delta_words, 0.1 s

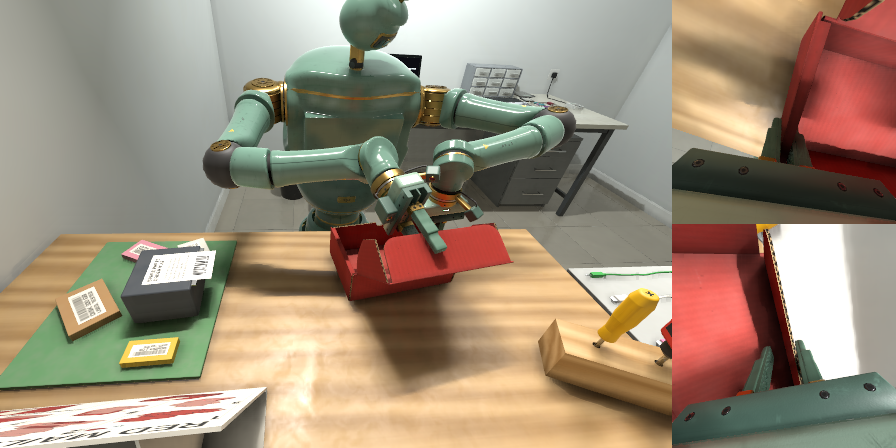R 170 313 365, 40 33 -85, 9 -94 -33, 32. L 255 461 576, 1 100 0, -96 1 -28, 9. Base. Camera 498, 3 59 81, 100 -5 0

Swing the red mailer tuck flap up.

R left 9 up 32 away 27 tipaway 7 tipleft 2 open 8 L down 1 tipaway 0 close 3 B500500500
